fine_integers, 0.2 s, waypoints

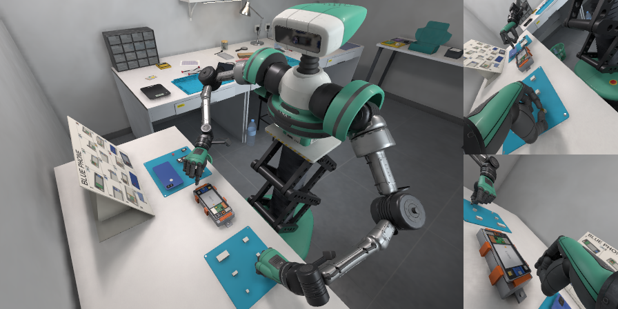R 475 -83 867, 44 37 -82, 62 53 58, 0, tips 21 44 80, 18 47 124, 6 44 74, -10 40 66, -22 39 60. L 448 319 812, 0 -5 -100, 1 100 -5, 0, tips 18 -35 106, 19 -55 108, 7 -45 65, -10 -41 58, -22 -41 53. Base. Camera 719 472 1527, -45 -60 -66, -81 59 2
47494,-8260,86737,11608,25158,7945,0,2137,4427,8013,1770,4681,12423,602,4364,7431,-1005,3983,6605,-2213,3869,5956,44800,31947,81157,-162,-31389,783,0,1752,-3542,10605,1866,-5529,10777,664,-4487,6495,-962,-4088,5780,-2153,-4058,5267,0,0,0

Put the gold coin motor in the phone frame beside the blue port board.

46050,-12510,87133,11657,25133,7950,0,2137,4451,8021,1757,4755,12476,605,4362,7400,-1007,3984,6597,-2210,3870,5948,44733,31512,83648,-166,-31403,774,0,1754,-3897,10382,1892,-5219,10620,664,-4490,6489,-1059,-4266,5709,-2135,-4097,5225,11,10,4
